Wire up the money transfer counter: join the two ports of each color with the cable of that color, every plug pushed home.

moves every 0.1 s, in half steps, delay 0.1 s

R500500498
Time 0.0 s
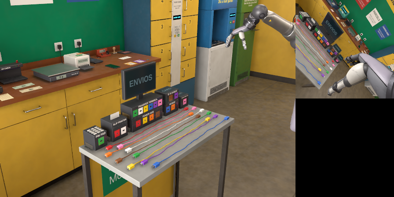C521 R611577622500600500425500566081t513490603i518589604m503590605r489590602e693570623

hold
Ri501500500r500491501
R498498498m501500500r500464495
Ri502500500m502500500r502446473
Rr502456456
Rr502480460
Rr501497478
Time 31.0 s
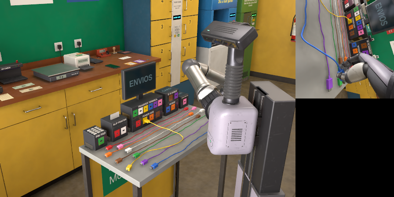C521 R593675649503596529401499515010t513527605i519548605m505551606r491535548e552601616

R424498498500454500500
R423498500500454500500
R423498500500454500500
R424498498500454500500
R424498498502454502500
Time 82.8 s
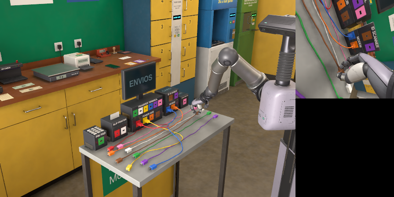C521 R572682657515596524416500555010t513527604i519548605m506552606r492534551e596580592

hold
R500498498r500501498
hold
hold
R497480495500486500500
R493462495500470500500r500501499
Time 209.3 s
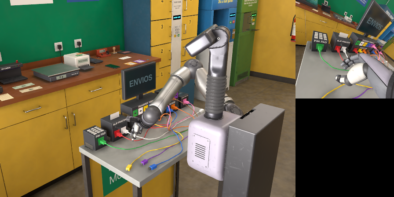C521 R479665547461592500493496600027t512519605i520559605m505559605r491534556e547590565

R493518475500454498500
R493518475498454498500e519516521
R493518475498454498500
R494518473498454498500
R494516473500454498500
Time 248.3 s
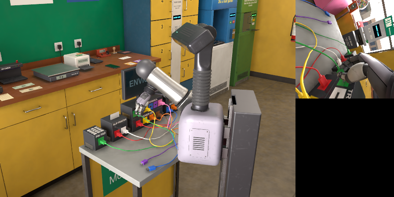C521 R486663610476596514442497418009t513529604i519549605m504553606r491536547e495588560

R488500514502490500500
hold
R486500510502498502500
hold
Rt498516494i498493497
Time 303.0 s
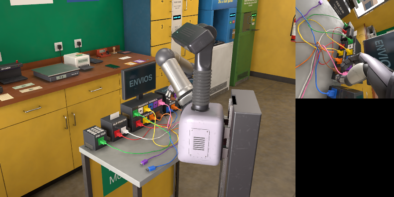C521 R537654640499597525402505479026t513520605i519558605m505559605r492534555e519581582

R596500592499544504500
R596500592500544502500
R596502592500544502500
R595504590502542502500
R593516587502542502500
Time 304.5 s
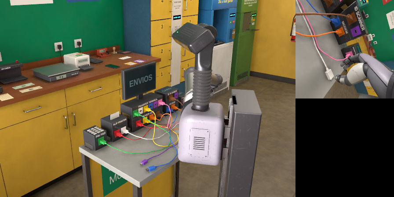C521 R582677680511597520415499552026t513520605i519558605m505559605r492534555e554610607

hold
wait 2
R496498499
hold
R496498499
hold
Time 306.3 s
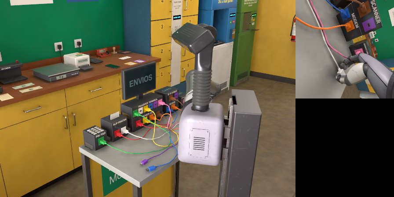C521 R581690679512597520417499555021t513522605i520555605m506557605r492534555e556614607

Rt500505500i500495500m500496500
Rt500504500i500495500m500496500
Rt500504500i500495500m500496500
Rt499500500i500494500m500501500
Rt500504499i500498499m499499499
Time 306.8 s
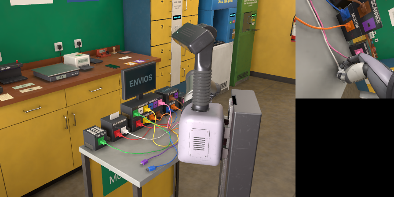C521 R581690679512597520417499555013t513526605i520550606m506553605r492534555e556614608

Rt501511496i499496498m499495498r500500499
R500496498t502519494i499493497m499492497r500500497
R500492498t502519493i499491497m500491497
R498480498
R498466498t501512496i499493498m500493498r500500498
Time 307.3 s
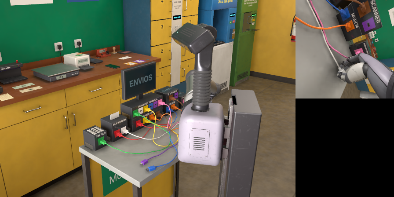C521 R581690679512597520417499555010t513528604i520549605m505553605r492534553e556614607

R498450498r500500498
R498444498t501513496r500500498
R498456498r500500498
hold
Rr500500498
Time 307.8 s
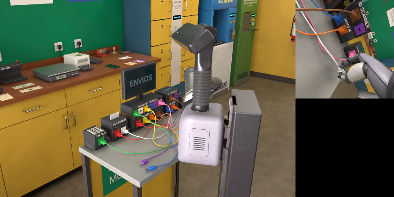C521 R581681679512597520417499555011t513528604i521549606m505553605r492534550e554610607

hold
hold
R486458484500486500500r500501499
R472420472500472500500
R459390458500460500500e470440482
R452386449500456502500t501515495i498493497m499492497r500501499
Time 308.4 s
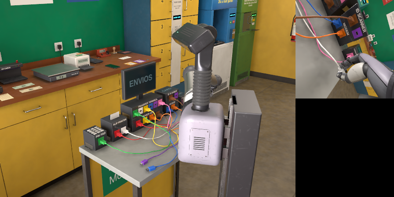C521 R579675677511597520413499550011t513528604i521549606m505553605r492535548e552607606

R444400440500454502500t502517495i498492497
R433418428500454502500t502518493i498491496m500491496
R420444418500454500500t502519493m500490496
R411466409500454500500
R406484404500454502500
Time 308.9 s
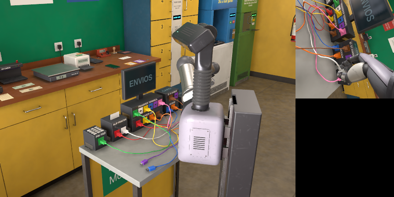C521 R567656665503597523402498519010t513528604i520549605m506553605r492536547e542593600

R406494404498452502500e438458453
R406500404498452502500e440462451
R406500404498452500500e441466447
R404500404498454500500
R404500402498454502500
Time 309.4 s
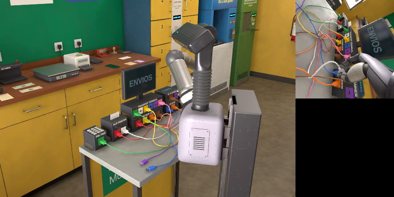C521 R545654643494597523402498482010t513528604i520549605m506553605r492536547e525583587

R406500404498452502500
R408500405500452502500
R408500405500452500500
R408500405500454500500
R404502408498454502500
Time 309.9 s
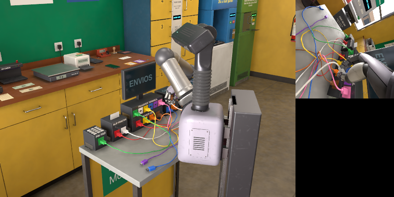C521 R525654623486597519414498449010t512528604i520549605m506553605r492536547e512578573

R402506416498454502500t502516494i498492497m499491496
R399522442500454502500t502515495i499493498m499492497
R397538472500456500500t502514495
R411548504500464500500t502515495
R430548525500476502500t502517494i498492497
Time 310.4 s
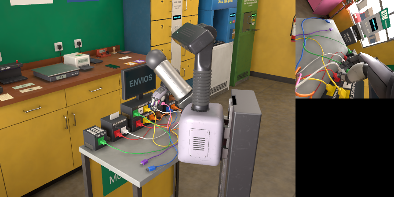C521 R506657610481597514433497426011t512528604i520549605m505553605r492536547e505579564

R459534523500488502500t502518493i498491497m500490496
Rt502519493
R496502501
Rt501514495i498493497m500493497
hold
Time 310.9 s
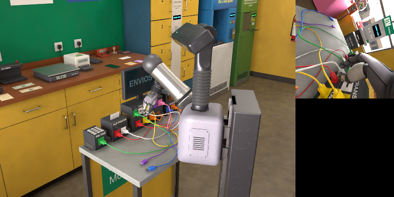C521 R496664614479597511441497419010t512528604i520549606m506553606r492536547e502584568

Rm499492497
hold
hold
R502498498
hold
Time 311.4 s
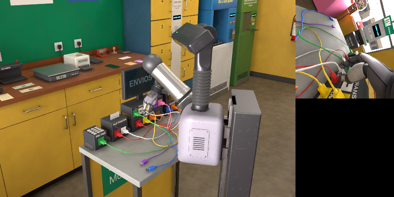C521 R496664614479597511441497419011t512528604i519548605m505553606r492536547e502584568

hold
R494498503498500500500
R486498510496502499500
R484500512
R486500512
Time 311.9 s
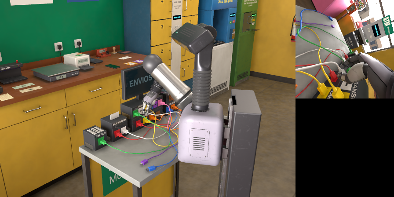C521 R495664615479597510441496419011t512528604i519548605m505553606r492536547e502585569

R486500510498500500500
R486498510500498500500
R488498513500492500500
R490498513500490500500
R490498511500490500500t502516495i499492498
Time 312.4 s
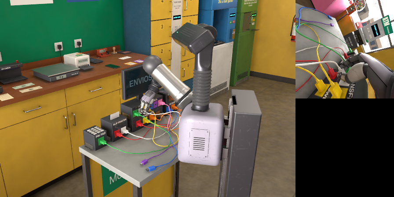C521 R493664618479597508443495418011t513528604i519549605m505553606r492536547e502587572

Rt502518494i499491497m500491496
Rt501519493m500490496
Ri498490496
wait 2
R486502510502496502500
R482502516504490503500
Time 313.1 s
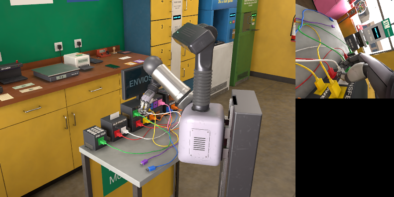C521 R493664618479598508446495416010t515529604i521549605m506553606r492536547e502588573

R479502523504484503500
R476502525504478503500
R477502523
R479504517
R487504506504510501500
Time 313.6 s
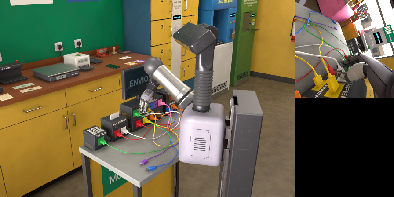C521 R491663620478597506455495411010t517531604i522553606m506555606r492536547e502590575

R494504497502524500500
R502502488502536502500
R504502482502538502500
R504502484502528500500
R504502488500516500500t501518493i498490497
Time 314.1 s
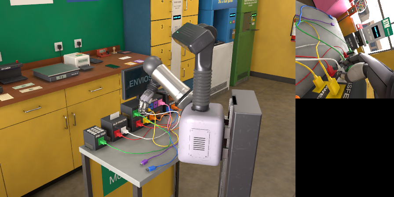C521 R491664619478597510440495420010t514529604i521550606m506554606r492536547e502587571

hold
R501500494500502500500t504519493i498493498m499490496
hold
Rt505519493
Rt503510497i499496499m500495498
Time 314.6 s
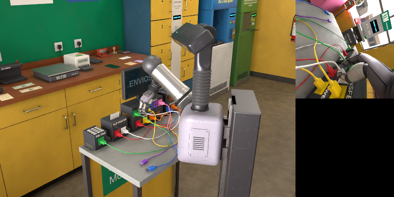C521 R491664619479597512437496423010t513529604i520549606m505553606r492536547e502586570

R501498496t499500500i501500500m501500500
Rt500499500i501501500m501502500
Rt500498500i500503500m500503500
Rt501497500i500504500m500504500
R501494496t501494500i500509500m500506500r500499502
R505486493t500494500m500503500r500499504
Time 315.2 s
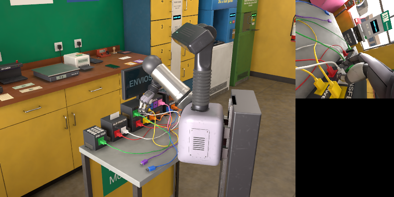C521 R492664618479597512437496423017t513525605i521552606m506557606r492536547e502586570

R510474489t500496499i499505499m500501499r500499504
R524466475500504500500m500499499r500499505
R544462458500512500500r500499504
R560464442500522500500r500499504
R570470431500532500500
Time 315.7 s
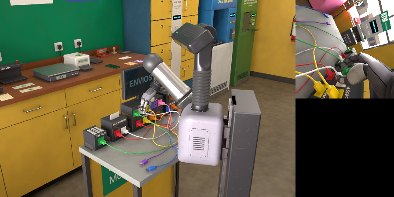C521 R495659615479597512435496424027t513520604i520559605m506559605r492534553e503582566

R572476429500538498500
R570480431498540498500i500499500
R556486443498532498500
R533492464
R514496484500508500500
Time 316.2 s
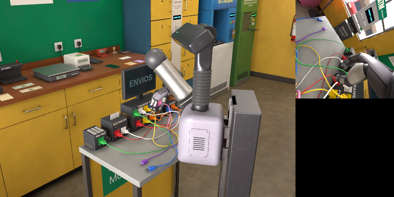C521 R510654601484597517418496443026t513520604i520558605m506559605r492534555e505575554

hold
hold
hold
B500499501
B495494506
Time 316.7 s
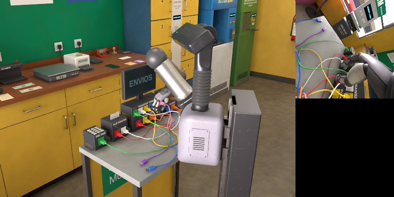C521 R511654600484597517416496446026t513520604i520558605m506559605r492534555e505574552

B488484515
B479472526
B473461535
B468454542
B466450546
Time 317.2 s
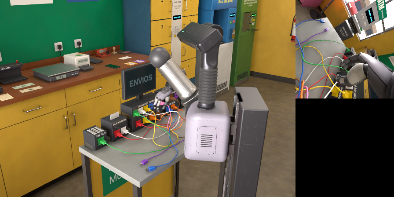C521 R514654604483597516420496440026t513520604i520558605m506559605r492534555e511574557

B465451546
B468454542
B472461536
B479470528
B487481518
